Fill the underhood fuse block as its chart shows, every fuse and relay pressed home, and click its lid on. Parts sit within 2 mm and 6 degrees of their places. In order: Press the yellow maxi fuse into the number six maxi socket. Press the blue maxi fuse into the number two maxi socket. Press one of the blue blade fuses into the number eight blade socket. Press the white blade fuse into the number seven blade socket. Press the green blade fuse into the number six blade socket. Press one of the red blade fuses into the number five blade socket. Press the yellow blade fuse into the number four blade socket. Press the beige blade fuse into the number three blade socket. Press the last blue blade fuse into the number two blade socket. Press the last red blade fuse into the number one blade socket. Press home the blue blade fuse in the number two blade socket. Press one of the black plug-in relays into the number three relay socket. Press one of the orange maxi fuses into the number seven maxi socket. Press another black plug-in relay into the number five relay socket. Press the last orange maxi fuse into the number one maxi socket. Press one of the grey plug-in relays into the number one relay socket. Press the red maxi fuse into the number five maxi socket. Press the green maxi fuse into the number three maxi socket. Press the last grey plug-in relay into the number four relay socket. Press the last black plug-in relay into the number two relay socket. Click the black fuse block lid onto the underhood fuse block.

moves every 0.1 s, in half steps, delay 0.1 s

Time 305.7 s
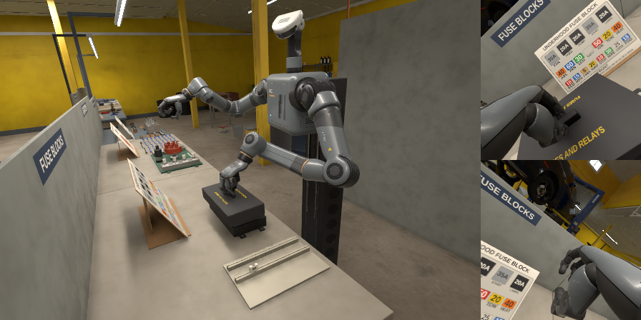C520 R406548553463592489412461473013t517526608i526567609m506544575r487541567e489553634 L482614479495600497588506547007t516464622i525441624m506440624r486457556e575580432

L504504520
hold
hold
hold
L504500518500500502500
L506500538
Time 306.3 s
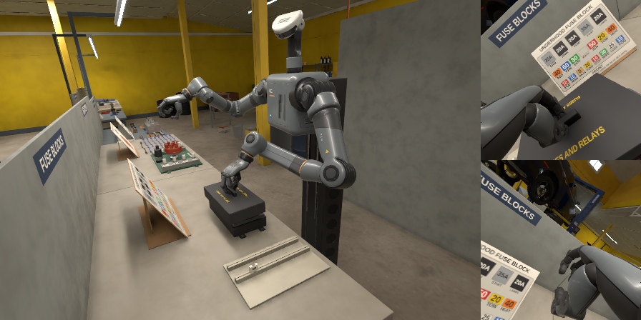C520 R406548552463592489412461473013t517526608i526567609m506544575r487541567e489553634 L483615482496600497588505547007t516464622i525441624m506440624r486457556e573582435

L507502547498500504500
L508504549
L507512547500500502500
L505518540500500502500e488512519
L503528526e493506509
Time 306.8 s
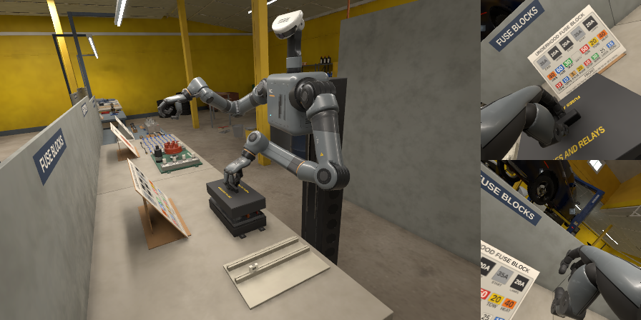C520 R406548553463592489412461473013t517526608i526567609m506544575r487541567e489553634 L485616494493600497588508547007t516464622i525441624m506440624r486457556e571587442

L501532512
L502530504
L502522500
L502510500
L500502500
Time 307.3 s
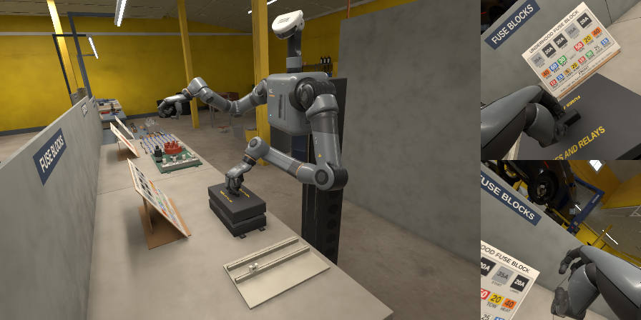C520 R406548552463592489412461473013t517526608i526567609m506544575r487541567e489553634 L485624497492600496588509547007t516464622i525441624m506440624r486457556e571588444

Lt510457474
hold
L500498500500500502500
L500500500
L500504500
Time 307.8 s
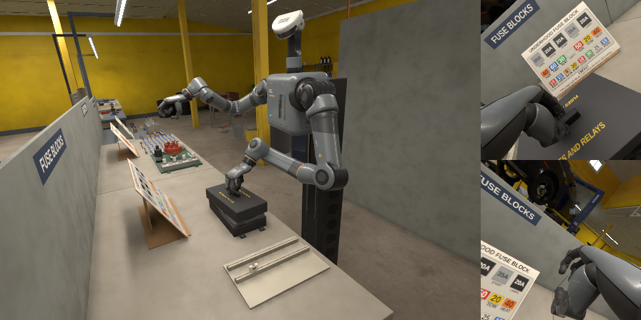C520 R406548552463592489412461473013t517526608i526567609m506544575r487541567e489553634 L485624497492600497588509547006t519465623i525440625m506442624r486457556e571588444

L500506500
L500508500
L500512500
L502514500
L502518500
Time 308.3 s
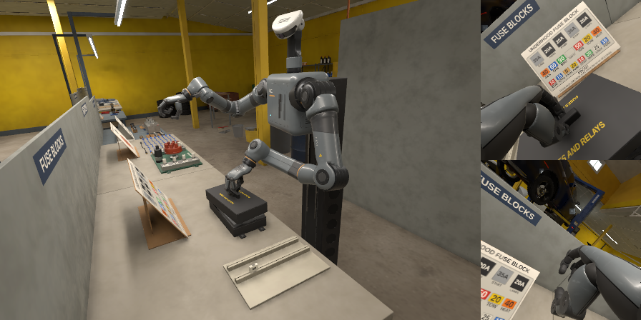C520 R406548552463592489412461473013t517526608i526567609m506544575r487541567e489553634 L485625497491600497588509547006t519464623i525440625m506442624r486457556e571588444

L500522500
L500528500
L500532500t506456472i498525488m500521488
L500536500
L498500498
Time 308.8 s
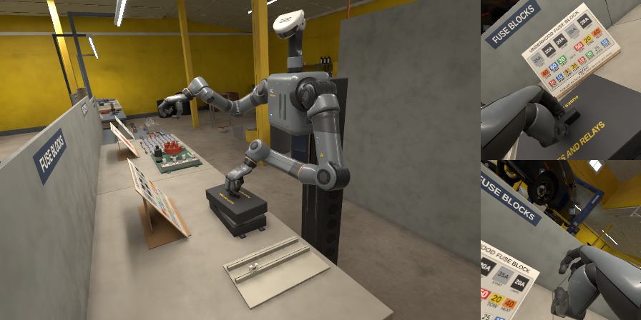C520 R407548553463592489412461473013t517526608i526567609m506544575r487541567e489553634 L485625498490599497588510547006t518464622i525440625m506442624r486457556e571587444

R492504499 L498500498
hold
hold
hold
hold
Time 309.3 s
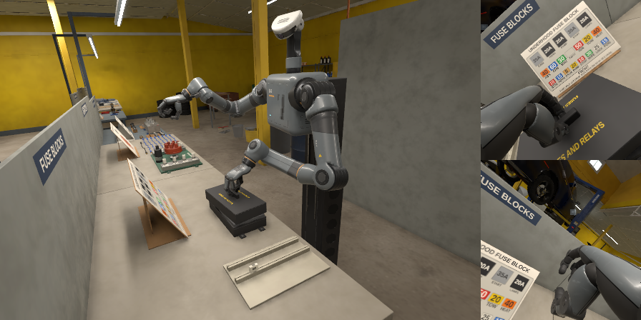C520 R406548553463592489412461473013t517526608i526567609m506544575r487541567e489553634 L484625497491600497588509547006t518463622i525439625m506441624r486457556e571588444

L502496500
L502492500
hold
hold
hold
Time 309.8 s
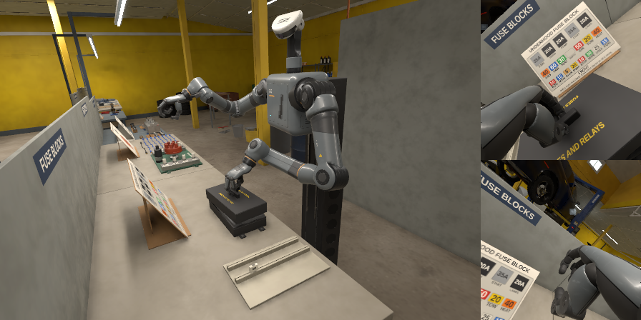C520 R406548553463592489412461473013t517526608i526567609m506544575r487541567e489553634 L485625497491600497588509547006t518464622i525440625m506441624r486457556e571588444

hold
L500498500
L500498500498506500500
L502500502498512500500
L504500502498512500500
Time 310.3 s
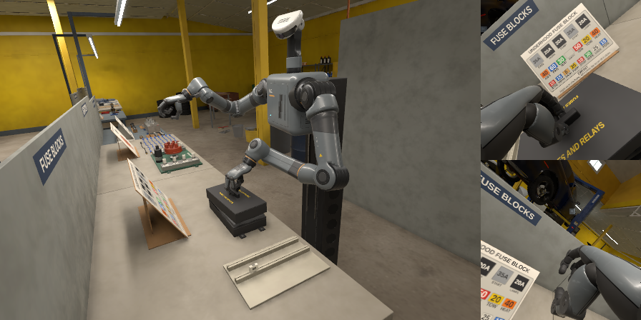C520 R406548553463592489412461473013t517526608i526567609m506544575r487541567e489553634 L485624497491600496589509545006t518464622i525440625m506441624r486457556e571588444

L502500500498510502500
L500504500
L500508500
L500512500
L500512500
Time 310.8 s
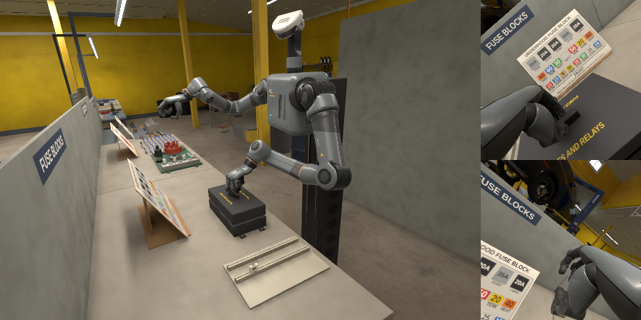C520 R406548552463592489412461473013t517526608i526567609m506544575r487541567e489553634 L485626498490599496592511539006t518464622i525440625m506441624r486457556e572586441

L502510500
L502510500
L500510500
L500512500
L502516500
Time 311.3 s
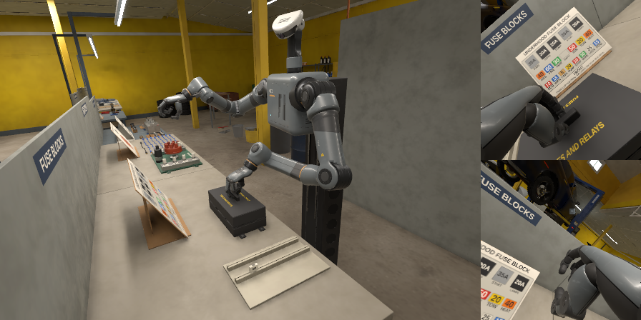C520 R406548552463592489412461473013t517526608i526567609m506544575r487541567e489553634 L485628497490599496592511539006t518463622i525439625m506441624r486457556e573586441

L500520500e498498496
L500526500
L502530500
L500534500
L500538500
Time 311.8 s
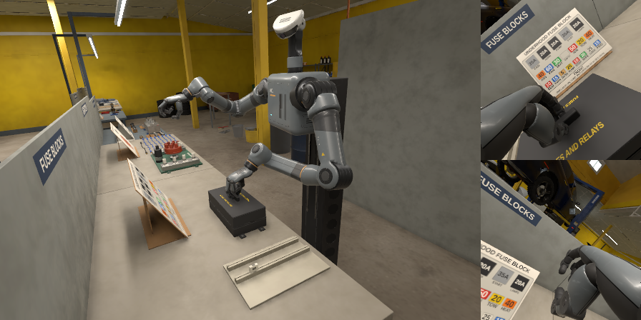C520 R407548552463592489412461473013t517526608i526567609m506544575r487541567e489553634 L485628497488599496591512539006t517463622i525439625m506441624r486457556e572586441

L498500500500500498500
hold
hold
hold
hold
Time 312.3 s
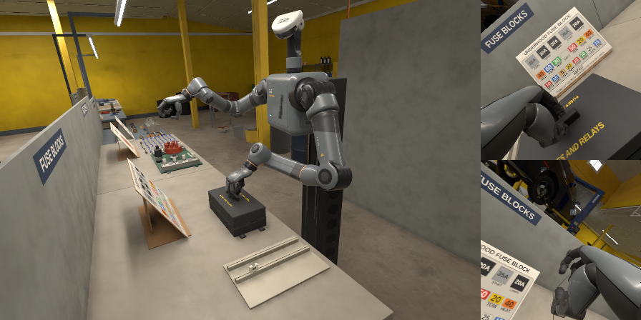C520 R406548552463592489412461473013t517526608i526567609m506544575r487541567e489553634 L485628497489599496591511539006t517463622i525439625m506441624r486457556e573586441

hold
L500502502500500498500t504469485i499518493m500515492
Lt501492498i500504499m500504499
L500500502t500501500i500499500m500499500
L500498502t500501500i500498500m500499500
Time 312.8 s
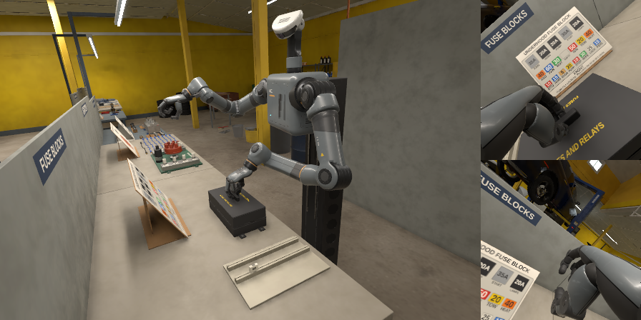C520 R406548552463592489412461473013t517526608i526567609m506544575r487541567e489553634 L485628497490599496591511539008t517465623i525439625m506440625r486457556e573586441

L500492502t500501499m500498499
L500482502t500502499i500498499m500498499
L500472500t500507500i501494500m500494500r500501503
L500464500t500514501i501488499m500488500r500501505
L502456500t500517501i501485500m500485500r500501505e490498497
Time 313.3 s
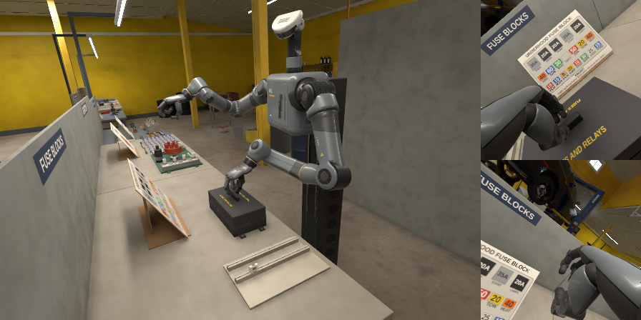C520 R406548553463592489412461473013t517526608i526567609m506544575r487541567e489553634 L485624498490599496591511539019t517470622i525433625m506434624r487458558e572586442

L500448500t500514501m500488500r500501505
L500450498500502498500r500501505
L500458500r500501505
L500476500500500500500
L500492500
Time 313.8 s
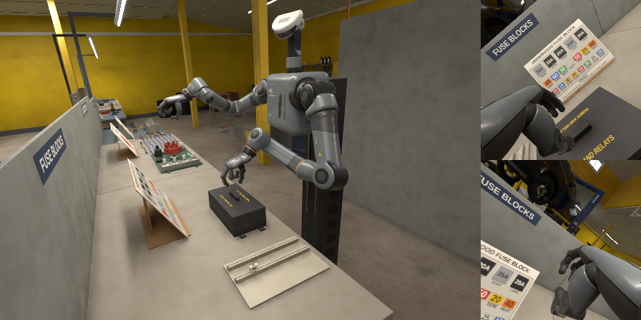C520 R406548553463592489412461473013t517526608i526567609m506544575r487541567e489553634 L485612497491599496592510538048t517486623i527420625m506421624r487459565e570586442

hold
hold
L500500500
hold
hold
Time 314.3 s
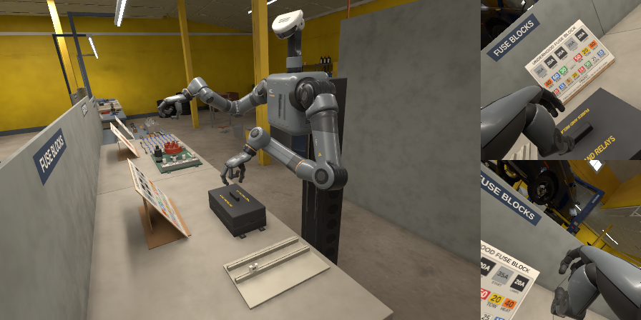C520 R406548552463592489412461473013t517526608i526567609m506544575r487541567e489553634 L485611497490599496592510539049t517486623i527420625m506420624r487459567e569586442

hold
hold
hold
hold
hold
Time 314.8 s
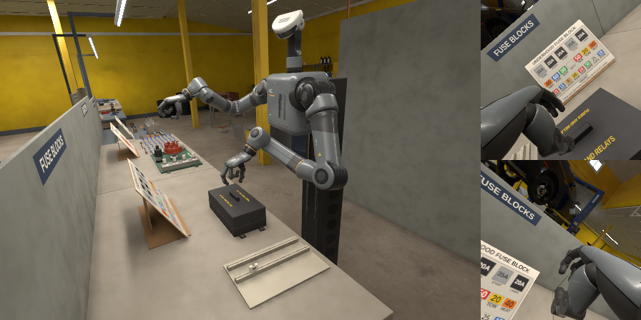C520 R406548553463592489412461473013t517526608i526567609m506544575r487541567e489553634 L485611497490599496592510539049t517486623i527420625m506420624r487459567e569586442

done
